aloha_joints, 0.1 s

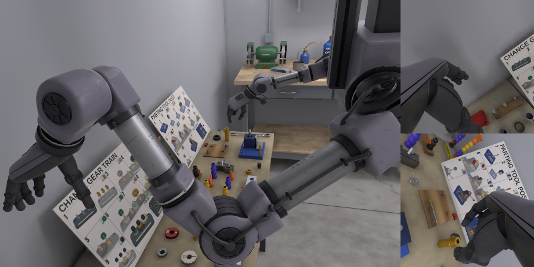R joints -17 71 98 71 -32 -33, 467 -579 143, 23 -27 -94, 84 55 5, 23, tips 15 19 125, 23 71 126, 5 44 75, -11 40 66, -27 38 59. L joints 54 27 96 28 -113 3, 593 424 436, 0 0 -100, -100 0 0, 96, tips 15 12 123, 26 -105 124, 5 -106 125, -16 -106 122, -40 -102 103. Torso joints 649. Base. Camera 209 754 759, 28 -85 -45, -96 -28 -8
[0.944, 0.470, 1.681, 0.489, -1.967, 0.054, 1.00, 0.015, 0.012, 0.123, 0.026, -0.105, 0.124, 0.005, -0.106, 0.125, -0.016, -0.106, 0.122, -0.040, -0.102, 0.103, -0.293, 1.231, 1.713, 1.233, -0.554, -0.577, 0.24, 0.015, 0.019, 0.125, 0.023, 0.071, 0.126, 0.005, 0.044, 0.075, -0.011, 0.040, 0.066, -0.027, 0.038, 0.059, 0.649, 0.000, 0.000, 0.000]

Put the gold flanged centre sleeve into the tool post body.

[0.944, 0.470, 1.681, 0.488, -1.967, 0.054, 1.00, 0.015, 0.012, 0.123, 0.026, -0.105, 0.124, 0.005, -0.106, 0.125, -0.016, -0.106, 0.122, -0.040, -0.102, 0.103, -0.202, 1.005, 1.713, 0.652, -0.636, -0.225, 0.18, 0.015, 0.022, 0.124, 0.022, 0.066, 0.125, 0.005, 0.044, 0.073, -0.012, 0.040, 0.066, -0.027, 0.038, 0.059, 0.649, 0.000, 0.000, 0.000]
